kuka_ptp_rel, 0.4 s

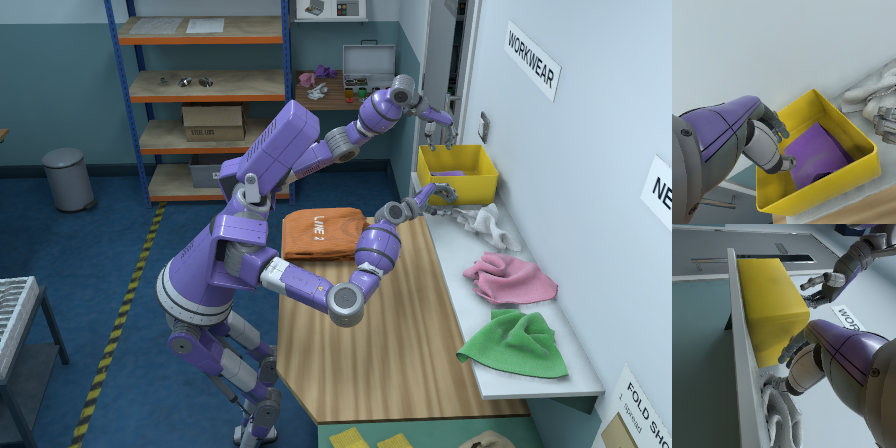R joints 104 34 -60 105 27 -40 5, 660 -13 1212, 90 7 -42, 20 81 56, 24, tips 15 27 125, 21 66 126, 3 66 125, -13 67 121. L joints 133 15 -40 54 42 -101 21, 659 159 1322, 14 0 -99, -99 0 -14, 30, tips 15 -24 124, 21 -69 126, 4 -69 125, -13 -70 122. Torso joints 417. Base. Camera 249 -1475 2141, 4 83 -56, 100 -5 1

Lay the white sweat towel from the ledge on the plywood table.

R: PTP_REL {A1 -0.36, A2 -1.58, A3 -0.47, A4 -2.98, A5 -0.68, A6 1.77, A7 -0.64}
